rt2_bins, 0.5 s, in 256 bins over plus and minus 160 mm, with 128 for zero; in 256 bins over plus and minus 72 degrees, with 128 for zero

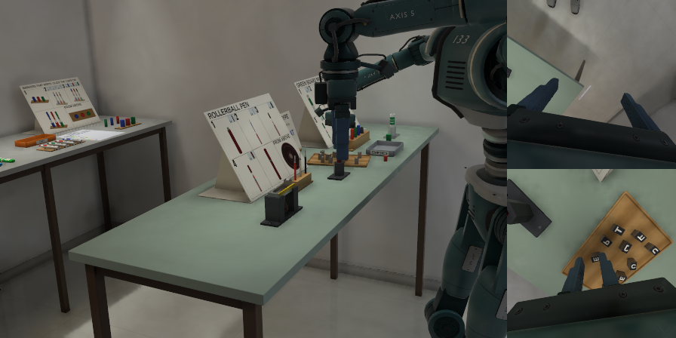R 353 -576 69, 1 1 -100, 62 -78 0, 27. L 419 407 306, 0 0 -100, 0 100 0, 110. Base. Camera 487 1412 543, 9 -96 -27, -100 -8 -4

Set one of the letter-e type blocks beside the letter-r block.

0 124 121 117 128 128 128 193 128 128 128 128 128 128 0 128 128 128
